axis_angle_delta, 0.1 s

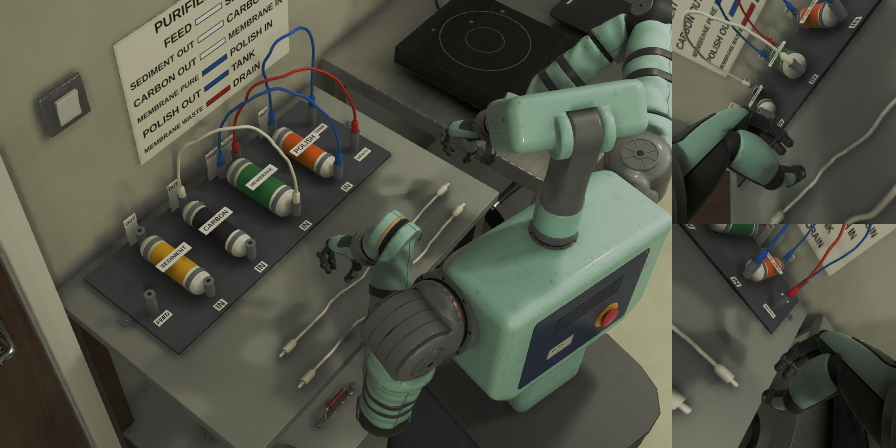R 429 -245 94, 4 -8 -100, 97 26 1, 25, tips 13 20 104, 18 58 105, 3 58 105. L 330 127 95, -2 14 -99, -97 -26 -2, 25, tips 13 -20 104, 18 -58 105, 3 -58 105. Base. Camera -405 695 1411, 49 -37 -78, -58 -81 2

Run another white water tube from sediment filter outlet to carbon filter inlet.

right position: -0.1 0.0 -0.1; thumb: 0.0 0.0 0.0; index: 0.0 0.0 0.0; middle: 0.0 0.1 0.0
left position: 0.0 -0.1 0.0; gripper: 2.5; thumb: 0.0 0.0 0.0; index: 0.0 0.0 0.0; middle: 0.0 0.0 0.0
base: -0.6 2.2 0.1
